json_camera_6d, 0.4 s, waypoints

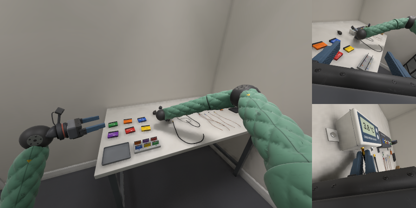R 164 94 972, 59 4 81, 41 -88 -25, 7. L -282 87 521, 77 -18 61, 64 19 -75, 110. Camera 522, 0 -91 -41
{"right": {"position": [0.164, 0.094, 0.972], "rotation": [-0.698, -0.479, 0.532, 0.409, -0.877, -0.253], "gripper": 0.007}, "left": {"position": [-0.282, 0.087, 0.521], "rotation": [-0.023, -0.965, -0.262, 0.637, 0.187, -0.747], "gripper": 0.110}}

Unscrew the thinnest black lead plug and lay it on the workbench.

{"right": {"position": [0.164, 0.095, 0.970], "rotation": [-0.689, -0.494, 0.531, 0.440, -0.867, -0.235], "gripper": 0.000}, "left": {"position": [-0.282, 0.087, 0.522], "rotation": [-0.023, -0.965, -0.262, 0.637, 0.188, -0.747], "gripper": 0.110}}
